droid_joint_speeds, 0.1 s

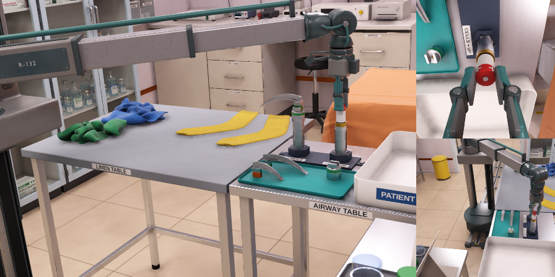R joints -35 93 280 280 0 -92 35, 885 583 176, 0 0 -100, 0 100 0, 25. Torso joints 689. Base. Camera 1406 -881 608, -53 79 -32, 84 53 -7

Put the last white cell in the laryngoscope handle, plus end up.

[0.00, -0.02, 0.000, 0.000, 0.00, 0.02, 0.00, 0.84, 0.000, 0.000, 0.000, 0.00]
